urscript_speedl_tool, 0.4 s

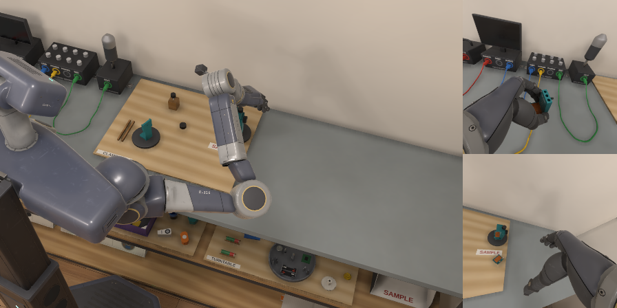R 67 1125 1054, 0 100 0, 73 0 69, 96, tips 15 -12 123, 21 106 124, 4 106 125, -13 107 122, -28 104 102. L -690 1336 1306, 70 71 6, 8 0 -100, 28, tips 15 -25 124, 24 -67 125, 7 -69 125, -10 -42 56, -22 -42 51. Base. Camera 2255, 2 78 63, 100 -3 0

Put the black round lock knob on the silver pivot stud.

speedl(in_tool([0.001, 0.000, 0.000, 0.00, 0.00, 0.00]), a=5) # right
rq_move(0) # right
set_thumb([0.000, 0.000, 0.000]) # right
set_index([0.000, 0.000, 0.000]) # right
set_middle([0.000, 0.000, 0.000]) # right
set_ring([0.000, 0.000, 0.000]) # right
set_little([0.000, 0.000, 0.000]) # right
speedl(in_tool([-0.001, -0.001, 0.000, 0.00, 0.00, 0.00]), a=5) # left
rq_move(220) # left
set_thumb([0.000, 0.000, 0.000]) # left
set_index([0.000, 0.000, 0.000]) # left
set_middle([0.000, 0.000, 0.000]) # left
set_ring([0.000, 0.000, 0.000]) # left
set_little([0.000, 0.000, 0.000]) # left
set_base([-0.030, 0.093, 0.386])
